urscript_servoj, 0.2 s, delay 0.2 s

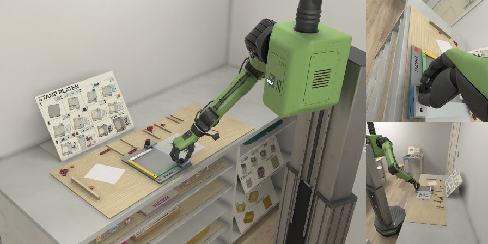R joints -43 44 94 -14 37, 241 -430 53, 4 -17 -99, 100 1 4, 22, tips 15 28 124, 24 64 126, 6 65 126, -10 40 66. Torso joints 899. Base. Camera 803 946 1067, -33 -81 -49, -93 37 2
servoj([-0.7500, 0.7729, 1.6389, -0.2481, 0.6506])
rq_move(198)
set_thumb([0.015, 0.028, 0.124])
set_index([0.024, 0.064, 0.126])
set_middle([0.006, 0.065, 0.126])
set_ring([-0.010, 0.040, 0.066])
set_torso([0.899])
set_base([0.000, 0.000, 0.0000])

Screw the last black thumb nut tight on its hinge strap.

servoj([-0.7326, 0.7686, 1.6689, -0.4255, 1.0692])
rq_move(245)
set_thumb([0.016, 0.039, 0.122])
set_index([0.023, 0.056, 0.124])
set_middle([0.006, 0.058, 0.124])
set_ring([-0.010, 0.040, 0.063])
set_base([0.000, 0.000, -0.0005])
